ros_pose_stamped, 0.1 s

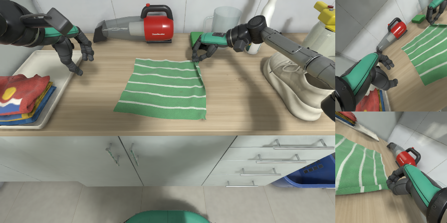R 683 -117 908, 10 35 -93, 49 80 35, 0, tips 17 47 121, 23 55 125, 6 48 122, -10 43 56, -22 42 51. L 489 225 1030, 13 -2 -99, -98 14 -13, 38, tips 15 -20 124, 24 -74 125, 6 -74 125, -10 -41 66, -21 -39 59. Base. Head 0 46. Camera 132 0 1291, 60 0 -80, 0 -100 0
right_pose: {position: {x: 0.6834, y: -0.1165, z: 0.9078}, orientation: {x: 0.260, y: 0.948, z: 0.185, w: 0.002}}
right_gripper: {position: 0.0000}
right_thumb: {thumb_x: 0.0174, thumb_y: 0.0475, thumb_z: 0.1215}
right_index: {index_x: 0.0230, index_y: 0.0548, index_z: 0.1253}
right_middle: {middle_x: 0.0059, middle_y: 0.0484, middle_z: 0.1221}
right_ring: {ring_x: -0.0101, ring_y: 0.0433, ring_z: 0.0557}
right_little: {little_x: -0.0218, little_y: 0.0416, little_z: 0.0507}
left_pose: {position: {x: 0.4895, y: 0.2248, z: 1.0296}, orientation: {x: -0.654, y: 0.753, z: -0.049, w: 0.043}}
left_gripper: {position: 0.0385}
left_thumb: {thumb_x: 0.0145, thumb_y: -0.0203, thumb_z: 0.1243}
left_index: {index_x: 0.0237, index_y: -0.0739, index_z: 0.1254}
left_middle: {middle_x: 0.0062, middle_y: -0.0738, middle_z: 0.1255}
left_ring: {ring_x: -0.0101, ring_y: -0.0405, ring_z: 0.0656}
left_little: {little_x: -0.0214, little_y: -0.0392, little_z: 0.0592}
base: {forward: 0.0000, left: 0.0000, turn_left: 0.000}
head: {pan: 0.001, tilt: 0.801}

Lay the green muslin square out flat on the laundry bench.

right_pose: {position: {x: 0.6860, y: -0.1163, z: 0.9041}, orientation: {x: 0.245, y: 0.950, z: 0.195, w: 0.011}}
right_thumb: {thumb_x: 0.0177, thumb_y: 0.0581, thumb_z: 0.1164}
right_index: {index_x: 0.0210, index_y: 0.0445, index_z: 0.1212}
right_middle: {middle_x: 0.0056, middle_y: 0.0450, middle_z: 0.1202}
right_ring: {ring_x: -0.0102, ring_y: 0.0429, ring_z: 0.0557}
right_little: {little_x: -0.0213, little_y: 0.0414, little_z: 0.0510}
left_pose: {position: {x: 0.4896, y: 0.2248, z: 1.0294}, orientation: {x: -0.654, y: 0.753, z: -0.049, w: 0.043}}
left_gripper: {position: 0.0387}
left_thumb: {thumb_x: 0.0147, thumb_y: -0.0201, thumb_z: 0.1243}
left_middle: {middle_x: 0.0061, middle_y: -0.0738, middle_z: 0.1254}
left_ring: {ring_x: -0.0104, ring_y: -0.0409, ring_z: 0.0647}
left_little: {little_x: -0.0210, little_y: -0.0392, little_z: 0.0592}
